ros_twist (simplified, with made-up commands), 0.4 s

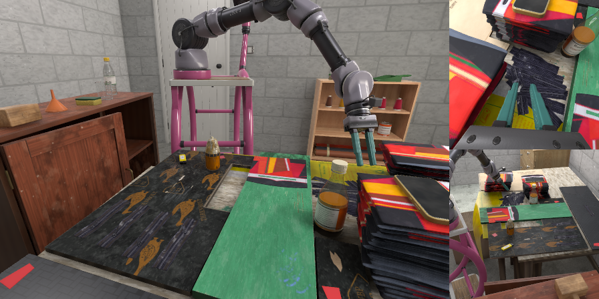R 792 462 104, 55 2 -84, -5 -100 -6, 25. Camera 1418 34 381, -94 2 -35, 2 100 0

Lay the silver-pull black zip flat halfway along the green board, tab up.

twist: {linear: {x: 0.010, y: 0.032, z: -0.088}, angular: {x: -0.01, y: 0.01, z: -0.03}}
gripper: {position: 0.020}
